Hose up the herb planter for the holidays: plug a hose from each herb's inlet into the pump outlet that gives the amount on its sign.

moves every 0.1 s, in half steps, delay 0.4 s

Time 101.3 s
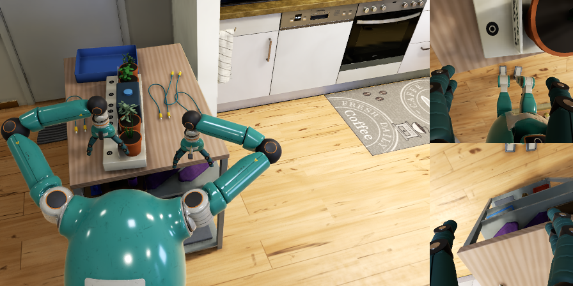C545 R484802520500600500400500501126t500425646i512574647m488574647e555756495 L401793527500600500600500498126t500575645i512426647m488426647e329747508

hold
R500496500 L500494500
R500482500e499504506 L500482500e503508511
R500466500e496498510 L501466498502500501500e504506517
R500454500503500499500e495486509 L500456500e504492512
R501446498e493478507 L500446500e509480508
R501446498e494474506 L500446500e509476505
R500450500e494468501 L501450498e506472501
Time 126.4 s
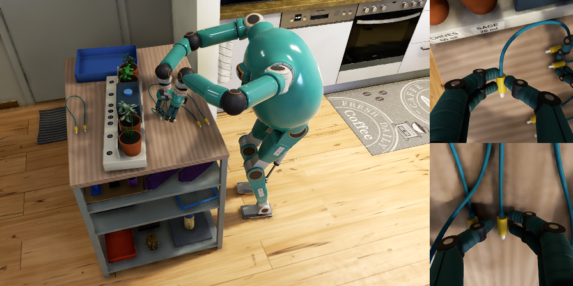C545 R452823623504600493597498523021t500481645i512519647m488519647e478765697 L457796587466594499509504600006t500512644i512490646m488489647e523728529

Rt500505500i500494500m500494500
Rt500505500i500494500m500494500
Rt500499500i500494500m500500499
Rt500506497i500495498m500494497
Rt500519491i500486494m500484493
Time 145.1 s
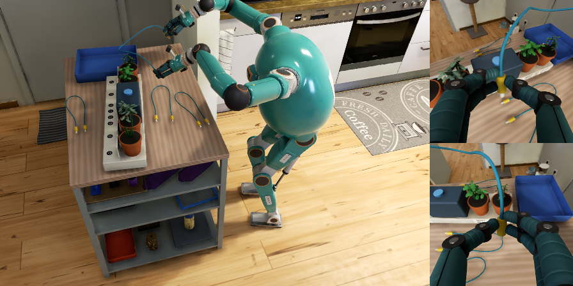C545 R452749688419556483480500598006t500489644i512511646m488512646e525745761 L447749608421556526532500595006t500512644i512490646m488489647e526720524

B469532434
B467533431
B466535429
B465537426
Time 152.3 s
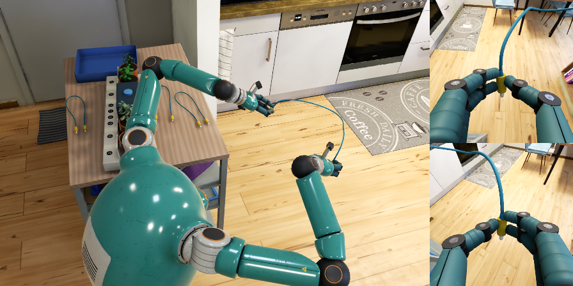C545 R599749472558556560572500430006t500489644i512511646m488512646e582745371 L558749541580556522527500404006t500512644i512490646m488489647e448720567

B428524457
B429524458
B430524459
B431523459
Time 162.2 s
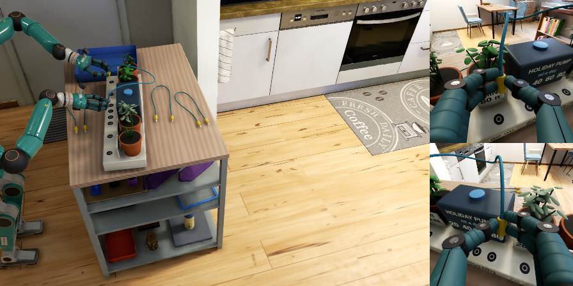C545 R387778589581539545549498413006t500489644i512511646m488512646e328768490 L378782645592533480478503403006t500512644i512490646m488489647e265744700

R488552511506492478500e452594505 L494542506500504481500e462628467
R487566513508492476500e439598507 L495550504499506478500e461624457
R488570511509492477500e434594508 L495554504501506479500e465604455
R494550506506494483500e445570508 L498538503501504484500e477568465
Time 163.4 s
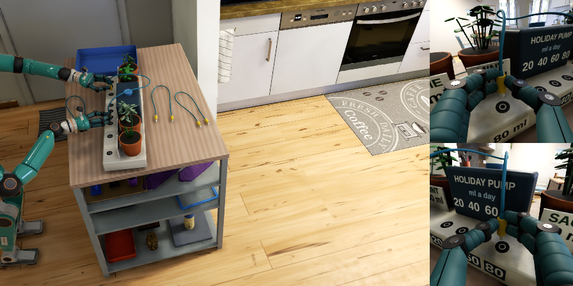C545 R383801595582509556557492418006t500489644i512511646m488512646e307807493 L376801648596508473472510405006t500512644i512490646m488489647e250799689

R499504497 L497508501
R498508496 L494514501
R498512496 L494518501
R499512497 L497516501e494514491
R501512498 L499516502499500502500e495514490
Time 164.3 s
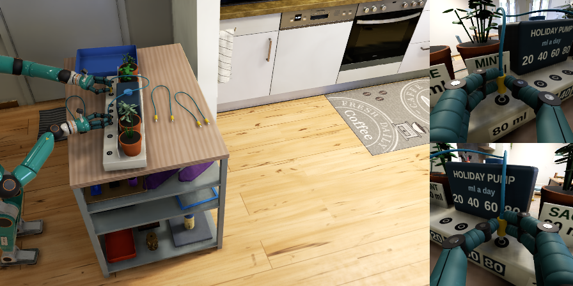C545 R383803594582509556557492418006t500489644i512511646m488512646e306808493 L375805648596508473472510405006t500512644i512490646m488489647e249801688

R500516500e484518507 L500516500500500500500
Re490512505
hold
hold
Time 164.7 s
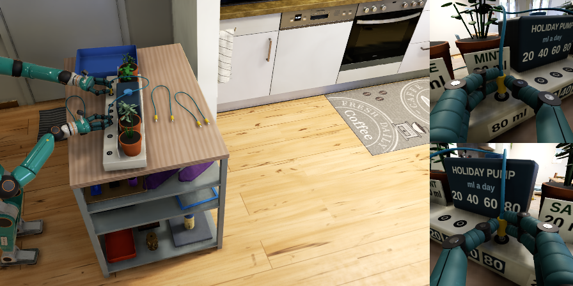C545 R383805594582508556557492418006t500489644i512511646m488512646e305810493 L375807648596508473472510404005t500512644i512490646m488489647e248803687

hold
hold
hold
hold
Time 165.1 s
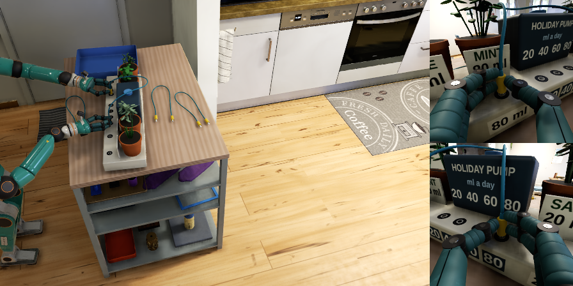C545 R383806594582508556556492418006t500489644i512511646m488512646e302812494 L375808648596508473472510404005t500512644i512490646m488488647e248804686

R499512502499500502500 L503512499e499508494
R500516500 L500516500e498510492
R500520500498500503500 L500520500500500504500e497510493
R500524500 L500526500
R499528497497500505500 L499530502
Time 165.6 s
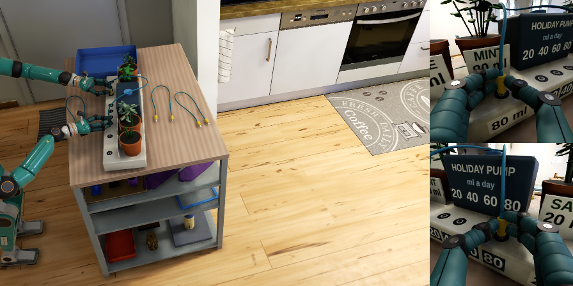C545 R383806594583508556556492418006t500489644i512511646m488512646e302812495 L375808648596508473472510405005t500512644i512490646m488488647e248804686

R499532497 L499532502500498507500
R501536498 L499536502499498509500
R501536498496502507500 L499540502e493510493
Le494508494
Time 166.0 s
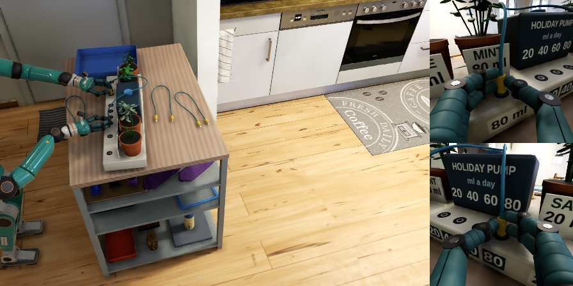C545 R383807594582508556557491418005t500489644i512511646m488512646e302812494 L375808648596507472472510405005t500511644i512489646m488488647e248805685

hold
hold
hold
R501524498499500506500 L500524500500500507500
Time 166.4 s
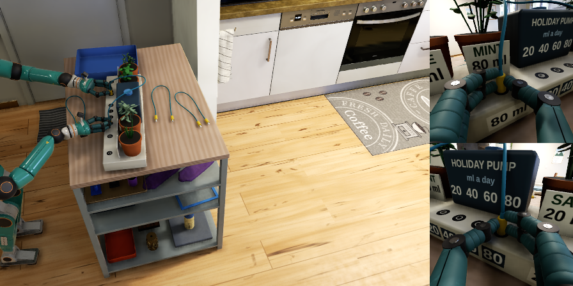C545 R383808594583509556556491418005t500489644i512511646m488512646e302812495 L375809648596507473472510404005t500511644i512489646m488488647e248806684

R502514501500500504500 L503514499501500506500e498504499
R501508503499500502500 L503508499501500503500e499504497
R501502503 L503502499e500502496
R501500503 L504498498499502502500e500502496
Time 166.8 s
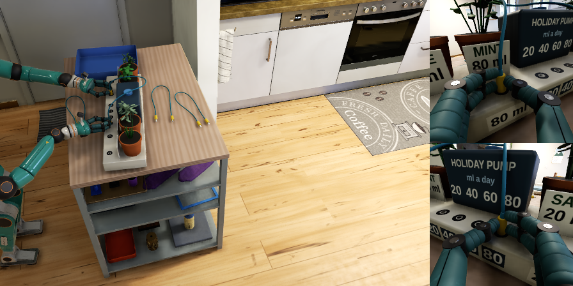C545 R383808594583509556556491418005t500489644i512511646m488512646e302812495 L375809648596507473472510404005t500511644i512489646m488488647e247806684

R501498503500498500500 L504498498e503502495
L504498498500500500500e502500497
Le503498499
hold
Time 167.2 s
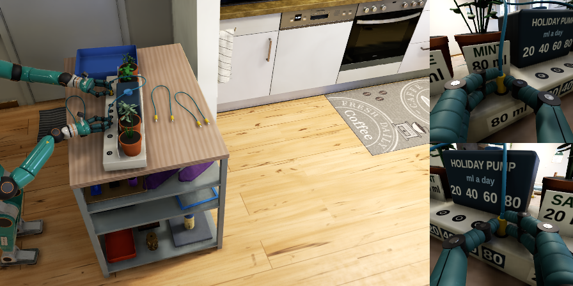C545 R383807594583509556556491418005t500489644i512511646m488512646e302813495 L375809648596508473472510404005t500511644i512489646m488488647e247807683

hold
Rt500528483i500476488 Lt500472483i500524488m500526486
Rt500520489i500484492m500482492 Lt500480489i500516492m500519491
Rt500503497i500498497m500497497 Lt500496498i500502498m500504497
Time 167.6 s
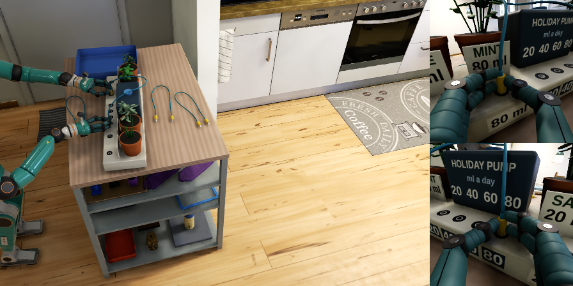C545 R383807594582509556557491418005t500489644i512511646m488512646e302812494 L375809648596508473472509404005t500511644i512489646m488488647e247808683

Rt500491501i500508500m500507500 Lt500509501i500492500m500493499
Rt500489502i500509501m500508500 Lt500510501i500490500m500491499
Rt500489502i500510501m500508500 Lt500511501i500490501m500491500
Rt500495501i500505501m500505501 Lt500505501i500495501m500495501
Ri500501500m500501500 Lt500501500m500499500
Rt500501500 Lt500499500i500501500m500501500
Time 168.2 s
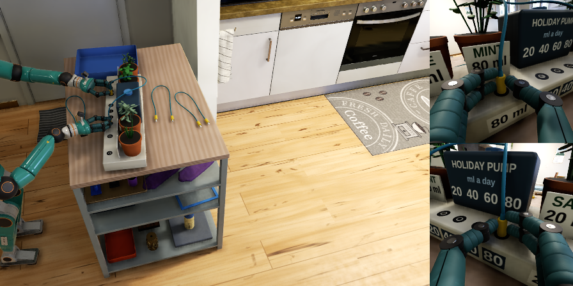C545 R383807594582509556557491418013t500485644i512515646m488516646e302812494 L375809648596508473472510404013t500515644i512486646m488485646e247808683

Rm500499500 Li500501500
L497500501
R493496496498500503500 L492496502501500506500
R485488491495500509500 L482490506504500509500
R474472481491500515500 L469476509505500515500
R465462476486500519500 L457464509505500522500
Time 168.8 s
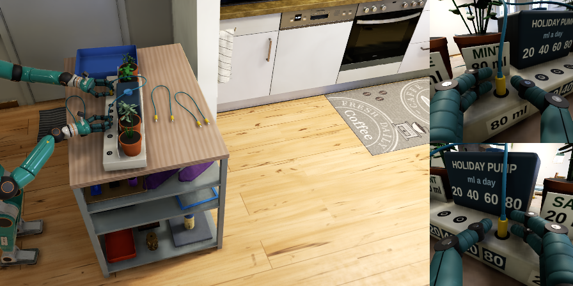C545 R383807594582509556557491418026t500478646i512521647m488521646e302812494 L376809648596508473472509404026t500522645i512479647m488479646e248807683

R457454478477500521500e547438470 L449454506498498529500
R456458484467496522500 L446456500491496534500
R464474497457492520500 L451472488480492537500
R473498509449486518500 L460492477469486539500
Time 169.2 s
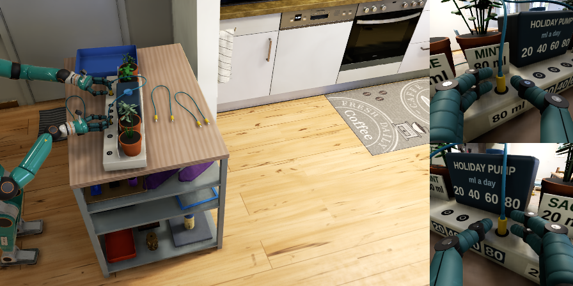C545 R380804592581516556557492419025t500478646i512521647m488521647e305809491 L372806649595515473472510405025t500522645i512480647m488480646e245805686

R479506515445482517500 L465500473463480541500
R481508516445480517500e549424542 L466500472463476541500
R477508519448476519500e543426545 L464502471465474542500
R477508519450474521500 L464504471465472542500
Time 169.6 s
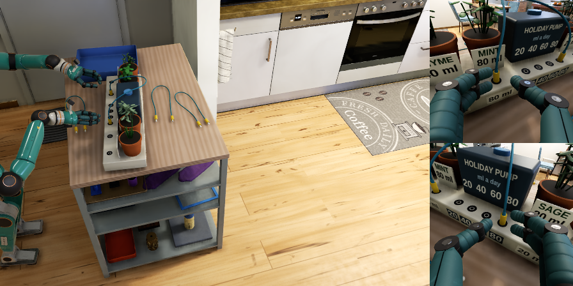C545 R371797589576540551561482423025t500478646i512521647m488521647e316795487 L361798649590535474474497404025t500522645i512480647m488480646e242797693

R480510518450472523500 L466504472468470541500
R480510518454470525500 L466504472469468539500
R478510520455468526500 L466504472471466539500
R478510520458466526500 L466504472473464540500
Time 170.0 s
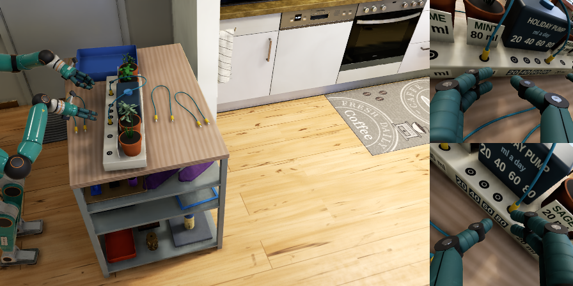C545 R366800592563567540575463445025t500478646i512521647m488521647e326779496 L353798643581554476495465406025t500522645i512480647m488480646e248799690

R478510520462464528500 L467502470473462540500
R480512518462464531500 L467502470476460539500e549480490
R481512519464464532500 L466504472479458538500e545454511
R480510521469464530500 L466504474481456538500e541440521
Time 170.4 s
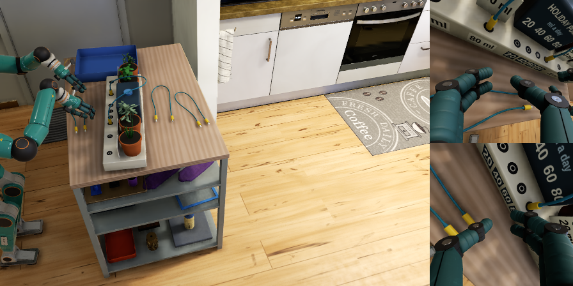C545 R361802595543587524590463477025t500479646i512521647m488521647e330768508 L345800637568571479529448420025t500522645i512480647m488480646e256800687

R483510516477470526500 L466504472482456536500e539438517
R489504510484478518500 L466502472485454535500e539438513
R495504504491490511500 L466504472487452537500e538438507
L466504472488452538500e538438503
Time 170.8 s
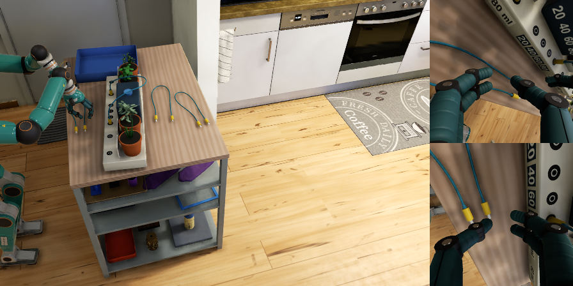C545 R357805599519598505598481511025t500479646i512521647m488521647e331761523 L337800630551584482564449443025t500522645i512480647m488480646e267795685

L469502471491450534500e538436500
L467504470493450534500e537440497
L467502470496450533500e535440493
L469502474499452532500e532440489
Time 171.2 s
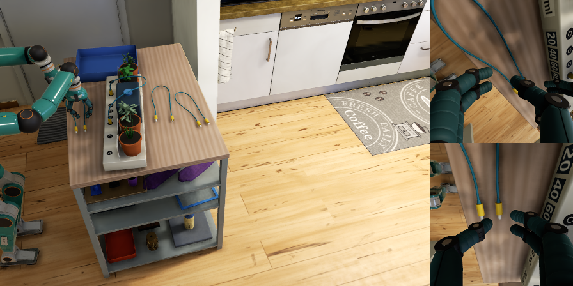C545 R354807601504600494596498528025t500479646i512521647m488521647e329758533 L329801624532594486590465474025t500522645i512480647m488480646e275782687

L475502480501460524500e524450491
L483504485501472517500e518466494
L491502492e509482496
L497500498501496503500
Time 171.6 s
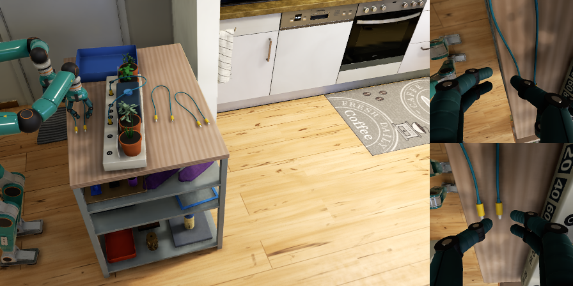C545 R354807601504600493596498528025t500479646i512521647m488521647e329758533 L322802618512599490599489509025t500522645i512480647m488480646e283769687

hold
hold
R496524500
R494548499t500505498i500497499m500497499
